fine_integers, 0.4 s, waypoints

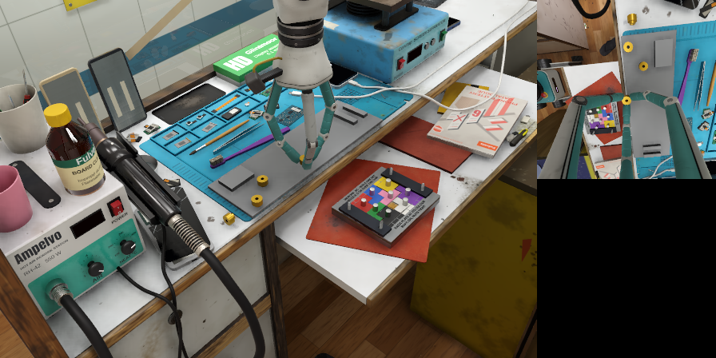R 675 41 831, 1 0 -100, 81 -59 0, 12, tips 0 -12 199, 11 7 199, -11 7 199. Base. Camera 235 498 1339, 57 -49 -65, -70 -71 -8
67459,4080,83100,-27994,-14250,-118,1235,0,-1181,19948,1057,693,19928,-1137,685,19915,0,0,0

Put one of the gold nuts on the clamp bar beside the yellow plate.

62855,-6666,82815,-20828,-23510,32,0,0,-197,19618,-43,-207,19428,-37,-72,19440,-1,-1,0
